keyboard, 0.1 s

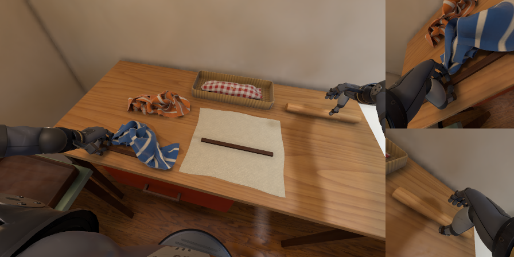R 575 484 506, 3 99 16, 25 -16 96, 69, tips 15 5 125, 21 89 126, 4 89 125, -12 90 122, -27 91 108. L -339 566 346, 0 100 0, -27 0 -96, 4, tips 18 -33 106, 19 -59 108, 7 -45 63, -10 -41 56, -22 -41 52. Base. Head 15 52. Camera 1408, 0 79 62, 100 0 0

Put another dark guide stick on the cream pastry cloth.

L> a6 w2 x4
